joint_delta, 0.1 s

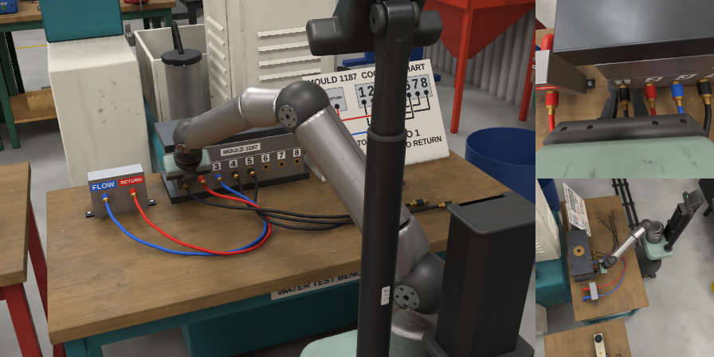R joints -34 36 -5 84 -29 32 52, 669 305 68, 58 0 -81, 0 -100 0, 24. Torso joints 417. Camera -699 523 774, 85 -28 -46, -32 -95 -3

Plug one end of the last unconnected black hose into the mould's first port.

R499499500501500503501505
